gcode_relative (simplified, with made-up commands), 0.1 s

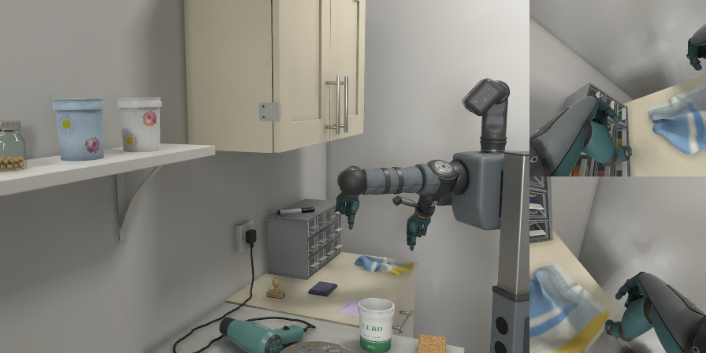R 367 75 78, 5 11 -99, 92 -40 0, 27, tips 15 17 124, 15 74 125, 6 44 74, -10 40 65, -21 39 59. L 418 295 164, 8 6 -100, -92 39 -5, 31, tips 15 -13 124, 15 -75 125, 6 -44 74, -10 -40 66, -21 -39 60. Camera -1285 1165 621, 94 -30 -15, -31 -95 -1

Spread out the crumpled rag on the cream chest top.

T1 G91 G1 X-0.5 Y0.7 Z-1.6 A0.0 B0.1 C-0.2 S25.8
T2 G91 G1 X10.6 Y-12.7 Z-15.3 A-1.4 B1.6 C-3.1 S26.2
T2 M100 (thumb) 0.0 -2.1 -0.5
T2 M100 (index) 0.0 2.4 -0.5
T2 M100 (middle) 0.0 0.0 1.1
